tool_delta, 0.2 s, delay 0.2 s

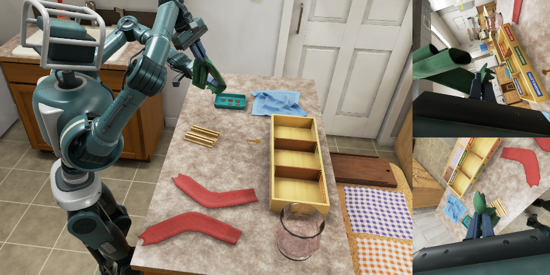R -5 532 1086, 46 89 0, -67 34 -66, 6. L 45 653 1124, 68 6 -73, 32 87 37, 4. Base. Camera 900, 1 62 78, 100 -1 0

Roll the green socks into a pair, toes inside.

R494524519500495502499 L500501500495495411496 B500500500
